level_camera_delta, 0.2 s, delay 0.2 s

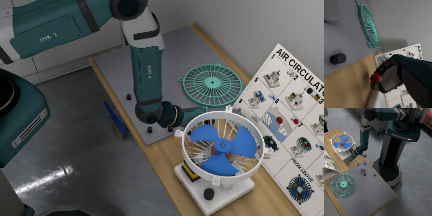R 126 892 674, 46 85 -25, 70 -18 69, 17, tips 15 30 124, 21 64 125, 4 59 125. Base. Camera 926, -1 75 66, 100 1 0

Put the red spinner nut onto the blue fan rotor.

R479488537506498511485t501508498i500495499m500497499 B500500500
